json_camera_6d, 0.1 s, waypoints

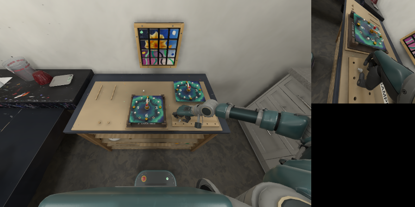R 162 106 684, 0 58 81, -87 -40 28, 15, tips 17 26 106, 17 68 108, 7 43 74, -10 40 66, -21 39 59. Base. Head 0 54. Camera 1454, 0 -59 -81
{"arm": {"position": [0.162, 0.106, 0.684], "rotation": [-0.485, 0.709, -0.512, -0.874, -0.395, 0.282], "gripper": 0.015, "thumb": [0.017, 0.026, 0.106], "index": [0.017, 0.068, 0.108], "middle": [0.007, 0.043, 0.074], "ring": [-0.010, 0.040, 0.066], "little": [-0.021, 0.039, 0.059]}, "base": [0.000, 0.000, 0.000], "head": [-0.001, 0.941]}

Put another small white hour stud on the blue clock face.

{"arm": {"position": [0.162, 0.106, 0.686], "rotation": [-0.485, 0.709, -0.512, -0.874, -0.395, 0.282], "gripper": 0.012, "thumb": [0.017, 0.028, 0.106], "index": [0.017, 0.066, 0.107], "middle": [0.007, 0.043, 0.074], "ring": [-0.010, 0.040, 0.066], "little": [-0.021, 0.039, 0.060]}, "base": [0.001, 0.000, 0.000], "head": [0.000, 0.941]}
